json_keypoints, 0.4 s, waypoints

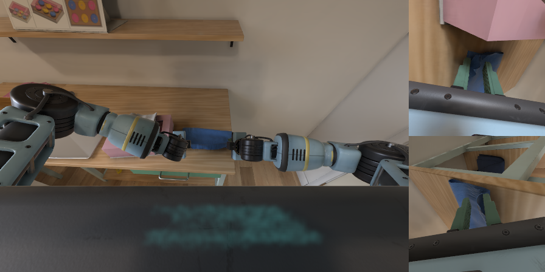R 464 -126 34, 64 14 -76, -76 1 -64, 24. L 474 105 32, 65 4 -76, 76 2 65, 24. Base. Head 0 52. Camera 90 0 573, 62 0 -79, 0 -100 0
{"right": {"points": [387.6, -143.8, 124.9, 481.1, -126.7, 48.3, 447.6, -126.1, 20.1]}, "left": {"points": [395.2, 101.0, 123.1, 490.2, 105.8, 46.6, 457.2, 105.1, 18.1]}, "base": [0.0, 0.0, 0.000], "head": [0.000, 0.908]}

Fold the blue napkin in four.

{"right": {"points": [359.9, -143.5, 151.5, 452.5, -127.7, 73.7, 418.6, -125.7, 46.1]}, "left": {"points": [371.0, 101.8, 151.6, 464.0, 104.9, 72.7, 430.2, 105.3, 45.1]}, "base": [0.0, 0.1, 0.000], "head": [-0.001, 0.908]}
